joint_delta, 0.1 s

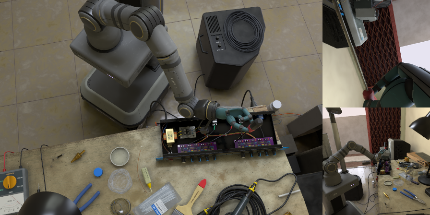R joints -92 52 -18 86 -17 -76 -82, 129 654 908, 36 79 49, -90 43 -3, 6, tips 13 25 104, 13 50 106, 6 38 53. Torso joints 368. Camera 464 552 1806, -25 -17 -95, -56 83 0

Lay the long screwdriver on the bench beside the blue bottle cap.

R497498501500502503498494t502516495i503485494m500500500
